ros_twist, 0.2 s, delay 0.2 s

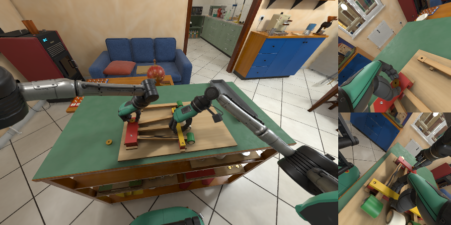R 454 -114 52, 0 5 -100, -1 100 5, 18, tips 15 31 123, 23 63 125, 6 64 125, -10 43 56, -22 42 51. L 535 105 70, 2 4 -100, -30 -95 -4, 24, tips 14 -27 124, 24 -65 125, 6 -67 126, -10 -43 56, -22 -42 51. Base. Head -8 37. Camera 147 -13 485, 70 -11 -71, -14 -99 2

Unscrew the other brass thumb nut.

right_twist: {linear: {x: 0.000, y: 0.000, z: 0.000}, angular: {x: 0.00, y: 0.00, z: 0.00}}
right_gripper: {position: 0.003}
right_thumb: {thumb_x: 0.000, thumb_y: 0.000, thumb_z: 0.000}
right_index: {index_x: 0.000, index_y: 0.000, index_z: 0.000}
right_middle: {middle_x: 0.000, middle_y: 0.000, middle_z: 0.000}
right_ring: {ring_x: 0.000, ring_y: 0.000, ring_z: 0.000}
right_little: {little_x: 0.000, little_y: 0.000, little_z: 0.000}
left_twist: {linear: {x: -0.003, y: -0.003, z: 0.000}, angular: {x: 0.01, y: -0.01, z: -2.17}}
left_gripper: {position: 0.036}
left_thumb: {thumb_x: 0.000, thumb_y: 0.000, thumb_z: 0.000}
left_index: {index_x: 0.000, index_y: 0.000, index_z: 0.000}
left_middle: {middle_x: 0.000, middle_y: 0.000, middle_z: 0.000}
left_ring: {ring_x: 0.000, ring_y: 0.005, ring_z: 0.023}
left_little: {little_x: 0.002, little_y: 0.006, little_z: 0.017}
cmd_vel: {linear: {x: 0.000, y: 0.000}, angular: {z: 0.00}}
head: {pan: 0.00, tilt: 0.00}
